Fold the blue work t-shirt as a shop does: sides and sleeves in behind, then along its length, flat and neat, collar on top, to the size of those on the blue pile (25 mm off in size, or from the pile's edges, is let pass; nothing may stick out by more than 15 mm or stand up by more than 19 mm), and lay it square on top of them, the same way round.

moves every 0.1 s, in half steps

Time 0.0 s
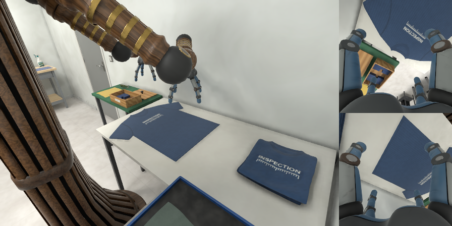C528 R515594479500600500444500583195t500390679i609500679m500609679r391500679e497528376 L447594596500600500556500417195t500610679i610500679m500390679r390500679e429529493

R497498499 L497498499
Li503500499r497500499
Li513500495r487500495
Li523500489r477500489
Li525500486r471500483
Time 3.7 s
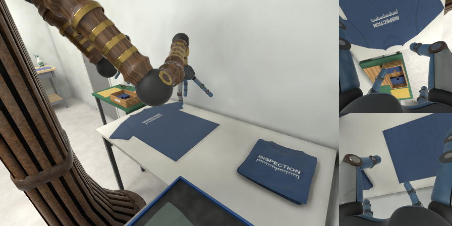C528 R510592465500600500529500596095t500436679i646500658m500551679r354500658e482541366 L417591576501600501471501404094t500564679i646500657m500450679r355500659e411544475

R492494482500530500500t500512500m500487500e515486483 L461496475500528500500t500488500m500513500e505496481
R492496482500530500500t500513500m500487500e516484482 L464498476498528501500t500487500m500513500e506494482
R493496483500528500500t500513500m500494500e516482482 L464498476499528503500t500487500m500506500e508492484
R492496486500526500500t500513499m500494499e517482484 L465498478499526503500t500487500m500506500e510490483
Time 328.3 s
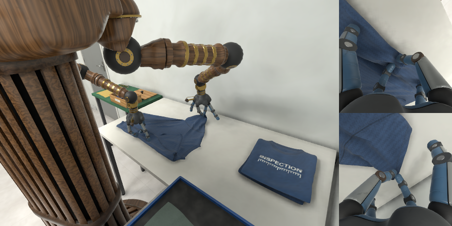C528 R551659535510599510570486570000t500492680i615500677m500511680r373500673e560536438 L428670501500600500430500429012t500517677i625500672m500485676r369500670e340561540

Lt500501501i511500493r490500493
Li509500494r493500494
Lt500501501i506500495m500498502r494500495
Li506500496r497500498
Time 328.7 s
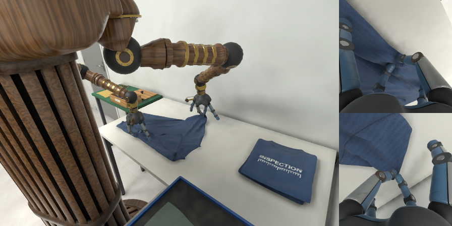C528 R551659535510599510570486570000t500492680i615500677m500511680r373500673e560536438 L428670501500600500430500429013t500517678i637500665m500485677r360500662e340561540

Lt500502501i504500497m500497502r499500499
Lt500504501i503500497m500495502r500500499
Lt500507501i503500497m500491502r496500496
Lt500509501m500488502r497500497
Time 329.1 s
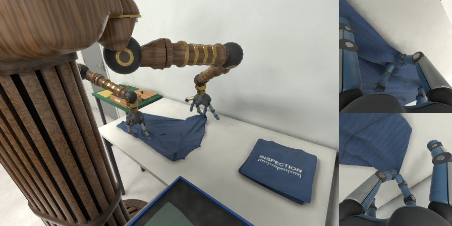C528 R551659535510599510570486570000t500492680i615500677m500511680r373500673e560536438 L428670501500600500430500429017t500520678i638500664m500483677r362500664e340560540

Lt500508501i508500493m500488502
Lt500507501m500489502
Lt500503500i503500497m500490502
Lt500500499i505500496m500491502r494500495
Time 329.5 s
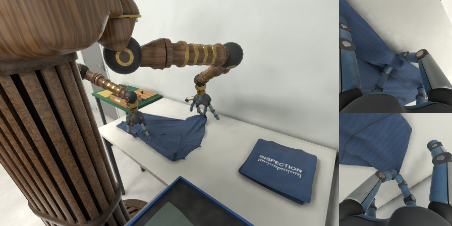C528 R551659535510599510570486570000t500492680i615500677m500511680r373500673e560536438 L428670501500600500430500429034t500529679i643500661m500475678r363500665e340560540

hold
Lt500499500i505500496m500494502
Li504500496r495500496
Li502500498m500496502r495500496
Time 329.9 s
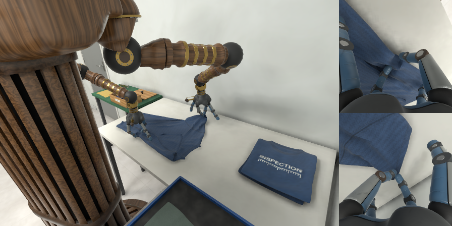C528 R551659535510599510570486570000t500492680i615500677m500511680r373500673e560536438 L428670501500600500430500429037t500528679i645500659m500471678r360500663e340560540

L497498499m500496503r495500496
L497490499r496500496
L497480499r497500497
L499472498m500499501
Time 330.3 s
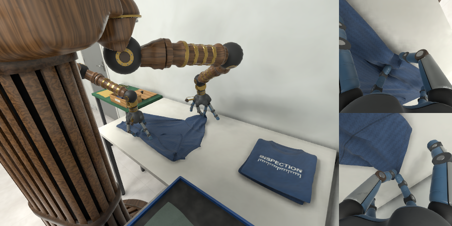C528 R551659535510599510570486570000t500492680i615500677m500511680r373500673e560536438 L428668501500600500430500429040t500528679i646500657m500468680r356500659e339559540

L500466500m500503499
L504464505501500497500m500504498
L508462508503500497500m500504498e503476507
L512464512503500497500e508474508
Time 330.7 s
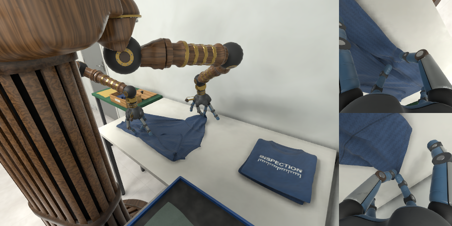C528 R551659535510599510570486570000t500492680i615500677m500511680r373500673e560536438 L430660502501600501430502429037t500528679i646500657m500471679r354500658e339555541

L513468516503500497500
L513474516503500497500m500501500
L511480511503500497500
L506490504
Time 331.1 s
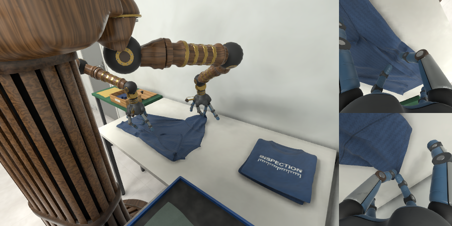C528 R551659535510599510570486570000t500492680i615500677m500511680r373500673e560536438 L433654506504600503430505429036t500528679i646500657m500472679r354500658e339552542

hold
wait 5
L497498499
R496492495 L496498502
R490478491 L496494510
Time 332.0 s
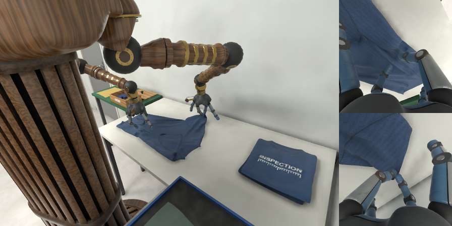C528 R550658535510599510570486570000t500492680i615500677m500511680r373500673e560536438 L433654506504600503430505429036t500528679i646500657m500472679r354500658e339552542

R483462485 L494490518
R477452477 L492486523
R473446472499500503500e510464483 L492486527
R467444468e508460488 L493486531
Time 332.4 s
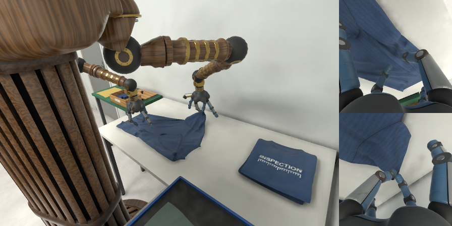C528 R547650531510599510570486570000t500492680i615500677m500511680r373500673e562529434 L433652510504600503430505429036t500528679i646500657m500472679r354500658e337549543

R463444463496500502500 L492486534
R456444458496500502500 L489486537e489478505
R450446454495500504500 L490486539
R446450449495500504500 L491486541
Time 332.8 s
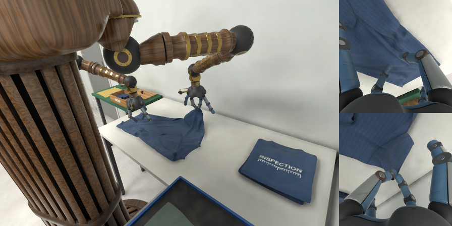C528 R537637521508599508570488570000t500492680i615500677m500511680r373500673e564520428 L431649519504600503430505429036t500528679i646500657m500472679r354500658e333545544

R443456446496500506500e504468483 L494488542
R442466444494500507500 L491488541
R442474444493500505500 L491490541
R443482446493500505500 L493494540
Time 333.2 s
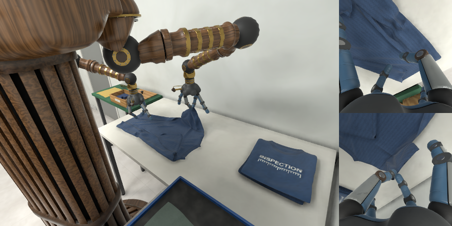C528 R525629510505600505571493571000t500492681i615500677m500511680r373500673e566514423 L430646529504600503430505429036t500528679i646500657m500472679r354500658e330542544

R446486449493500505500e501494493 L493494535
R449490452494500507500e500492496 L494494533
R454492458493500505500e500498500 L494494528
R461494464495500504500e500506500 L495496524
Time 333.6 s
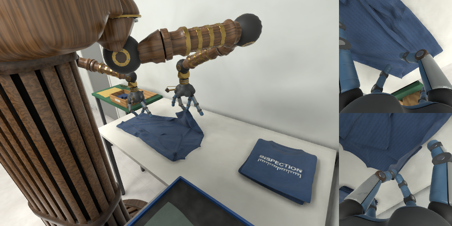C528 R514627499502600502571498571000t500492681i615500677m500511680r373500673e566512420 L429645536504600503430505429036t500528679i646500657m500472679r354500658e328541544

R471498473497500503500e499506503 L496498517
R486498486
hold
hold
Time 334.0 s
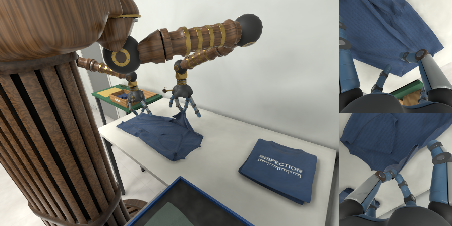C528 R511627496500600500571499571000t500492681i615500677m500511680r373500673e566512419 L429645539504600503430505429036t500528679i646500657m500472679r354500658e328540544

L497498499
hold
R497498497
hold
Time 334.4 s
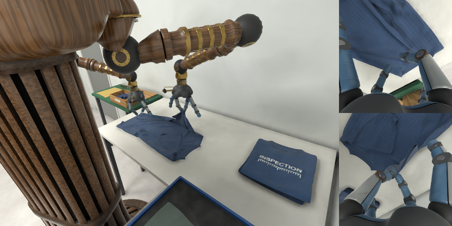C528 R510627496500600500571500571000t500492681i615500677m500511680r373500673e566512420 L429645539504600503430505429036t500528679i646500657m500472679r354500658e328540544

hold
hold
hold
hold
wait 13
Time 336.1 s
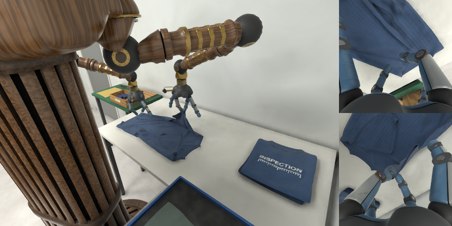C528 R510627496500600500571500571000t500492681i615500677m500511680r373500673e566512419 L429645539504600503430505429036t500528679i646500657m500472679r354500658e328540544

hold
hold
hold
hold
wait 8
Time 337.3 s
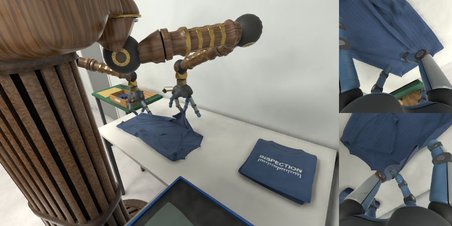C528 R510627496500600500571500571000t500492681i615500677m500511680r373500673e566512419 L429645539504600503430505429036t500528679i646500657m500472679r354500658e328540544

hold
hold
hold
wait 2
R485500485
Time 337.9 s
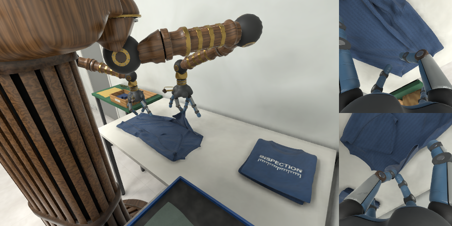C528 R510627496500600500571500571000t500492681i615500677m500511680r373500673e566512419 L429645539504600503430505429036t500528679i646500657m500472679r354500658e328540544

R470504469
R456510458
R451516451e500518504
R448524448e500522506
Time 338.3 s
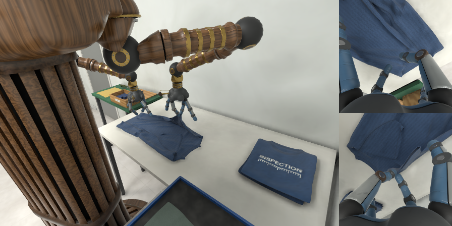C528 R503630488500600500571499571000t500492681i615500677m500511680r373500673e567515418 L429645539504600503430505429036t500528679i646500657m500472679r354500658e328540544

R446530449e499534509
R449536450e500542511
R452542453e496548512
R458548457e496554510
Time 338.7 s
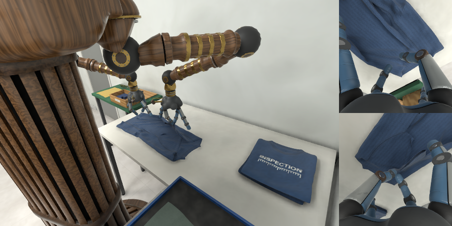C528 R492638477500600500571499571000t500492681i615500677m500511680r373500673e566523420 L429645539504600503430505429036t500528679i646500657m500472679r354500658e328540544

R462550462e496552510
R470546469e495548509
R478534479
R486520488
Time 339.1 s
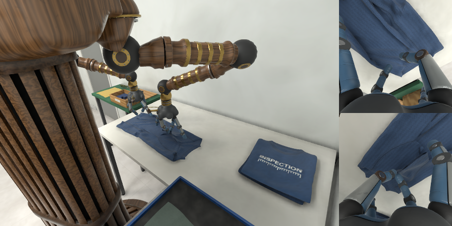C528 R486647471500600500571500571000t500492680i615500677m500511680r373500673e565534421 L429645539504600503430505429036t500528679i646500657m500472679r354500658e328540544

hold
hold
hold
hold
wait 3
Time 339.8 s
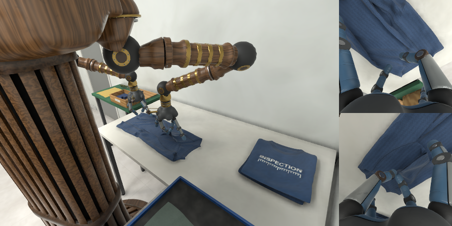C528 R485649470500600500571500571000t500492680i615500677m500511680r373500673e565535421 L429645539504600503430505429036t500528679i646500657m500472679r354500658e328540544

L503504507500502500500t500496500m500504500
L511510517500504500500t500494497i498500502m500508496r502500502
L519516525500506500500t500498500i499500500m500502500r499500500e529504503
L520520528501506502500t500496498i499500501m500506497r501500501
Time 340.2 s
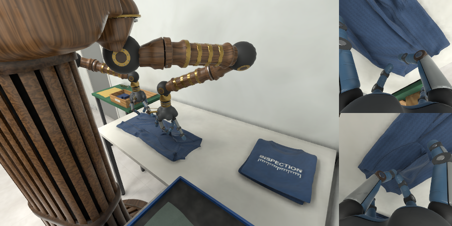C528 R485649470500600500571500571000t500492680i615500677m500511680r373500673e565535421 L432648543503600503427505431027t500524678i644500659m500477677r354500658e331541544

L520526528501504502500t500491496i495500504m500513494r504500504
L520530528500504500500t500499500i501500499m500501500r501500500
L519534529500506500500t500497499i497500503m500505498r501500500
L518536527500504500500t500507504i504500497m500491505r496500496
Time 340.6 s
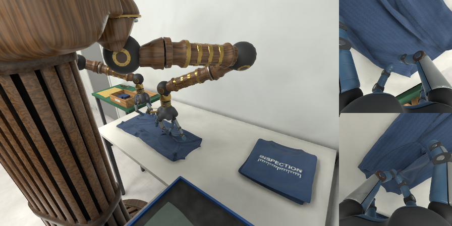C528 R485649470500600500571500571000t500492680i615500677m500511680r373500673e565535421 L437656550502600502425503434017t500519676i644500660m500483675r357500660e338545544

L516540524500504500500t500504502
L515542520i502500498m500494503r497500498e533524495
L509542511e526522494
L504540505e518524492
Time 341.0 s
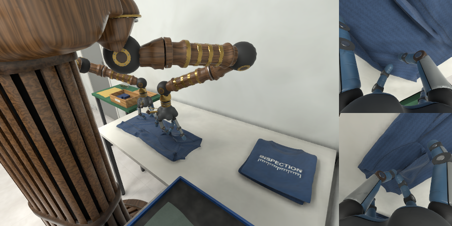C528 R485649470500600500571500571000t500492680i615500677m500511680r373500673e565535421 L440664553502600502424502435027t500524679i644500659m500477678r353500657e344550543

L498534501i503500497
L497526499500502500500
L497514499
hold
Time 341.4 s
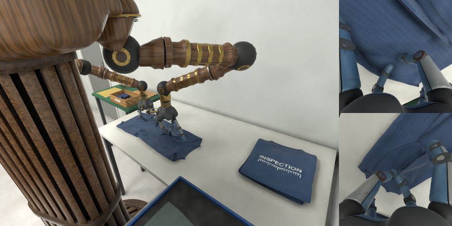C528 R485649470500600500571500571000t500492680i615500677m500511680r373500673e565535421 L440670554502600501423502436027t500524678i644500660m500477678r354500657e346554542

Lm500499501
hold
Lt500498500i502500498m500501501
Lt500496501m500503501
Lm500504501
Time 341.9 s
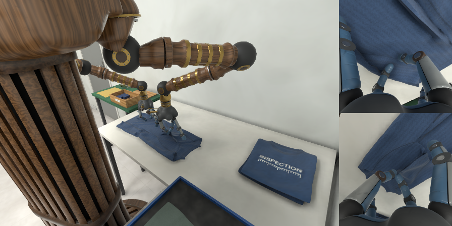C528 R485649470500600500571500571000t500492680i615500677m500511680r373500673e565535421 L440670554502600502423503436022t500521679i643500660m500479678r354500657e345554542

Lt500496500m500504500
Lt500494500m500504500
Lm500504500
Lt500495500m500504501
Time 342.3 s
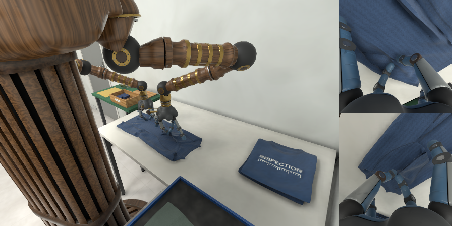C528 R485649470500600500571500571000t500492680i615500677m500511680r373500673e565535421 L440670554502600502423503436012t500515679i643500661m500484678r354500657e345554542

Lt500494500m500504501
Lm500505500
Lt500494500m499500500
Lt500494499
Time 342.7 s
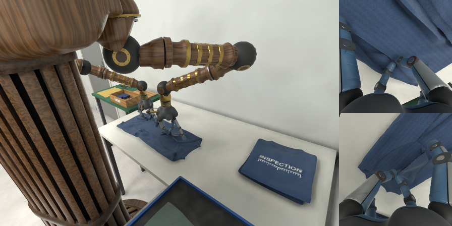C528 R485649470500600500571500571000t500492680i615500677m500511680r373500673e565535421 L441670554502600502423503436003t500509680i643500661m500487679r354500657e345554542

Lt500494499m500499500
Lt500493500
Lt500493498m500507496r501500501
Lt500486490i499500500m500521488r504500503
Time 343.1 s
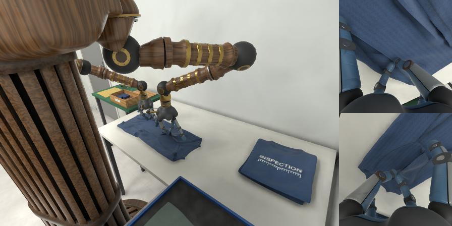C528 R485649470500600500571500571000t500492680i615500677m500511680r373500673e565535421 L440669554502600502423503436001t500505681i643500661m500485679r354500657e345554542

Lt500479483i496500503m500533478r508500507
Lt500477482i493500506m500535476r508500507
Li494500504r508500506
Li496500503r508500506
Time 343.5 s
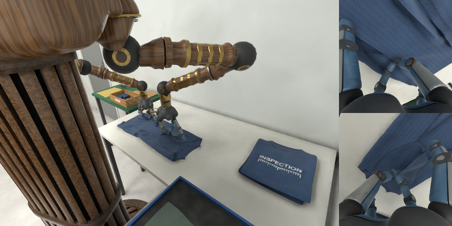C528 R485649470500600500571500571000t500492680i615500677m500511680r373500673e565535421 L441670554502600502423503436000t500506679i634500668m500487678r362500665e345554542

Li496500503r508500505
Li494500504r508500505
Li497500502r508500505
Lr508500505
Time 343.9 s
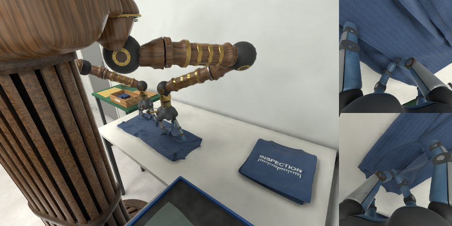C528 R485649470500600500571500571000t500492680i615500677m500511680r373500673e565535421 L440670554502600502423503436000t500506679i628500671m500487678r373500672e345554542

Li499500501r508500504
hold
Lr504500502
Li501500499r505500502
hold
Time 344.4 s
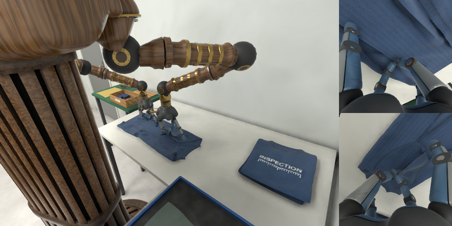C528 R485649470500600500571500571000t500492680i615500677m500511680r373500673e565535421 L440670554502600502423503436000t500506679i627500672m500487678r381500676e345554542

Li501500499
Li497500501
Li496500502
Li495500503
Li494500503
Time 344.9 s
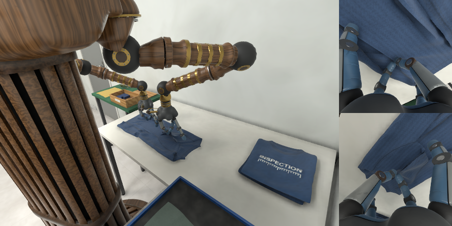C528 R485649470500600500571500571000t500492680i615500677m500511680r373500673e565535421 L440670554502600502423503436000t500506679i624500673m500487678r384500677e345554542

L497500499
L495494498
L495486498i497500501
L495480498500502500500i497500501
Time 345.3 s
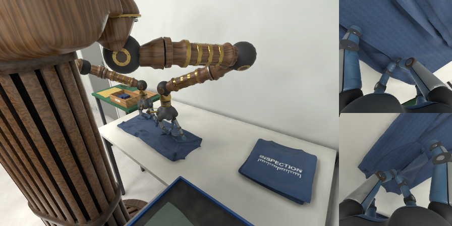C528 R485649470500600500571500571000t500492680i615500677m500511680r373500673e565535421 L440668554502600502423503436000t500506679i618500676m500487678r384500677e345553542

L495478498i497500501
L495480498i498500501
L495486498
hold
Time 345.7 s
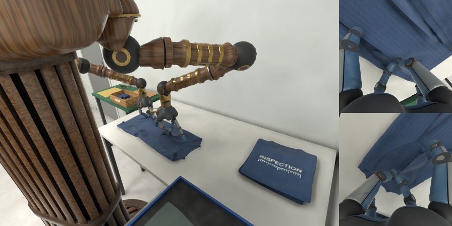C528 R485649470500600500571500571000t500492680i615500677m500511680r373500673e565534421 L439665553502600502423502437000t500506679i616500677m500487678r384500677e343551543

hold
L497498499
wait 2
L496492500500504500500
L491486499500508500500
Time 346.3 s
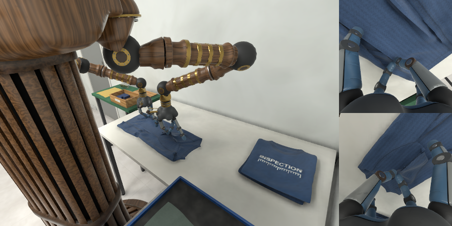C528 R485649470500600500571500571000t500492680i615500677m500511680r373500673e565534421 L439664553502600502422502438000t500506679i616500677m500487678r384500677e343551543

L487482501500510500500
L487480501500510500500e493482505
L489480500500510500500
L489484500500508500500
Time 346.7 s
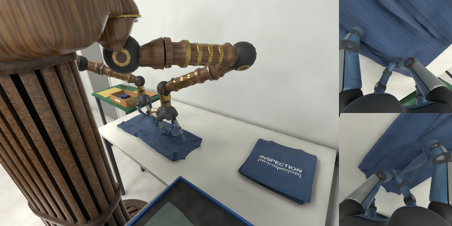C528 R485649470500600500571500571000t500492680i615500677m500511680r373500673e565535421 L437660554502600502417502444000t500506679i616500677m500487678r384500677e341547544

L493490499
L496494500500502500500
L497498499
hold
hold
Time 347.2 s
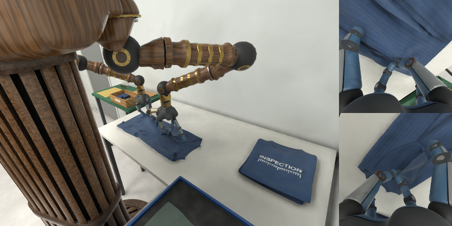C528 R485649470500600500571500571000t500492680i615500677m500511680r373500673e565535421 L436659554502600502416502446000t500506679i616500677m500487678r384500677e340546544

hold
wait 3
L499506498502496499500
L502514495502494499500
L503520492500492500500
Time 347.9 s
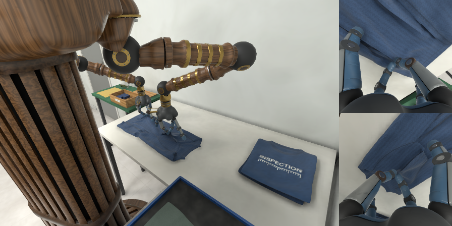C528 R485649470500600500571500571000t500492680i615500677m500511680r373500673e565535421 L437661554502600502417503444000t500506679i616500677m500487678r384500677e340548544

L503522492500492500500
L503520492499492498500
L504516494499494498500
L501508497
